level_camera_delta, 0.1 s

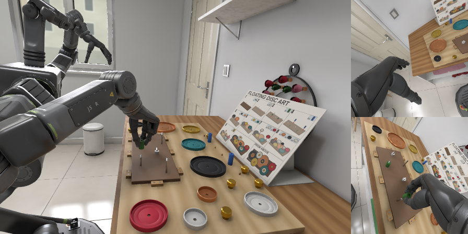R -95 256 577, 1 100 1, 55 -1 84, 9, tips 15 34 125, 23 58 125, 7 58 126, -10 43 56, -22 41 51. L -415 23 1059, 0 100 0, -89 0 -46, 96, tips 15 12 123, 21 -106 124, 4 -106 125, -13 -107 122, -28 -104 102. Base. Camera 372, 2 27 96, 100 -7 0

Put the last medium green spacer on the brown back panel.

R498509495499500501491t501514496i499496499m499491496r500500500l500500500 L500500500 B500500500
